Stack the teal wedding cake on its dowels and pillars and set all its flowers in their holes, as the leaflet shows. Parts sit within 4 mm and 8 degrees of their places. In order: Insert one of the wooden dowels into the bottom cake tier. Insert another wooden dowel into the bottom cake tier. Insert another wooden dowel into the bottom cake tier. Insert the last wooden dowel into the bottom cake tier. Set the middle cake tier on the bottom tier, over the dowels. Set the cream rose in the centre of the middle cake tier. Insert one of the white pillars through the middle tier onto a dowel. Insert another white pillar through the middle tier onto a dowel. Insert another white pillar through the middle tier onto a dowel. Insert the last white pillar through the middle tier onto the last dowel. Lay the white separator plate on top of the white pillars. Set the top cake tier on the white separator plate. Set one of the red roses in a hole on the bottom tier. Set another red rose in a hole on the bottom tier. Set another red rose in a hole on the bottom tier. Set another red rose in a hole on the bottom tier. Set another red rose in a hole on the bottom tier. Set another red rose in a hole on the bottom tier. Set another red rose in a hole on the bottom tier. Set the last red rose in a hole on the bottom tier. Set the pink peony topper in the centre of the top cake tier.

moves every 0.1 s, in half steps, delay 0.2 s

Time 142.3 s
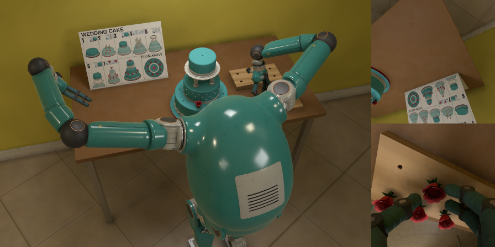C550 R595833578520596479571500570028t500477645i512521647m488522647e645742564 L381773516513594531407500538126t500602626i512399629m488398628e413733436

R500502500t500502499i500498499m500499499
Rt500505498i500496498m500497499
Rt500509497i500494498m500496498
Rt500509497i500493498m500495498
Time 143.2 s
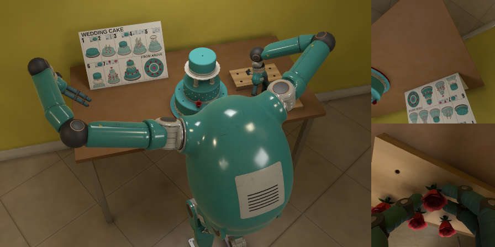C550 R595835578520596479571500570023t500479645i512519647m488519646e645743565 L381773516513594531407500538126t500602626i512399629m488398628e413733436

R492470504
R475472513497498497500
R452470526496496494500
R428468542494496494500
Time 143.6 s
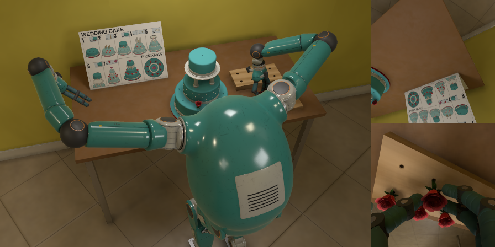C550 R595829578520596479571500570023t500479645i512519647m488519646e646741564 L381773516513594531407500538126t500602626i512399629m488398628e413733436

R411466553492496493500e404492557
R404462563494498494500e392492553
R404460568496502494500e393496543
R408460571496508499500e398502534
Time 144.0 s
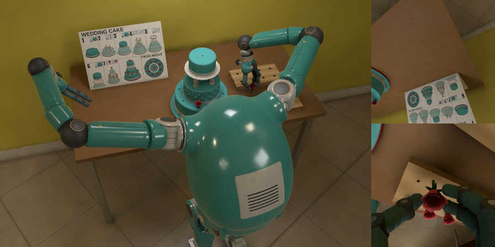C550 R581822586525594475569500572023t500479645i512519647m488519646e630740574 L381773516513594531407500537126t500602626i512399629m488398628e413733436

R415460575499514502500e405506526
R417462574503516503500e408502517
R413462568507514504500
R404460555510504508500
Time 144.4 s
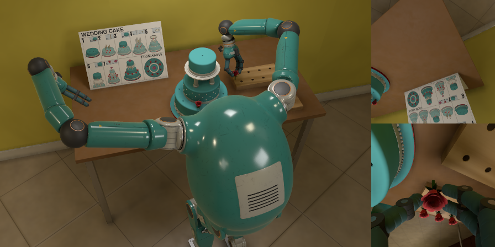C550 R561813602526592472573500568023t500479645i512519647m488519646e608740581 L381773516513594531407500537126t500602626i512399629m488398628e413733436

R394464535508490507500
R388468514507476504500
R385474497505464504500
R387480485505458504500
